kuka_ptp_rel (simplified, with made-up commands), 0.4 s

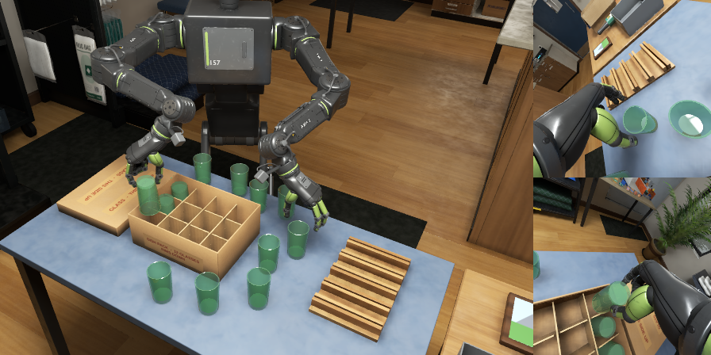R joints 92 22 -96 75 -119 106 -57, 596 -209 212, 1 -1 -100, 28 -96 1, 28, tips 15 17 124, 14 75 125, 6 45 63, -10 42 56, -22 42 51. L joints 79 21 -90 62 47 -91 105, 643 212 127, -1 0 -100, -49 -87 1, 76, tips 15 -1 125, 24 -92 126, 6 -92 125, -10 -40 66, -21 -39 59. Torso joints 465. Base. Camera 1606 72 981, -80 3 -60, 2 100 3

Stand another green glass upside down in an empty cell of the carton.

R: PTP_REL {A1 -2.14, A2 1.56, A3 -0.99, A4 2.73, A5 -2.33, A6 -2.57, A7 3.37}
R: GRIP(12.5)
L: PTP_REL {A1 -2.39, A2 -1.66, A3 -0.29, A4 -3.08, A5 -1.40, A6 2.47, A7 0.38}
L: GRIP(59.7)
L: SET_thumb({thumb_x -0.1, thumb_y -9.9, thumb_z 0.0})
L: SET_index({index_x 0.0, index_y 10.8, index_z 0.0})
L: SET_middle({middle_x 0.0, middle_y 11.8, middle_z 0.0})
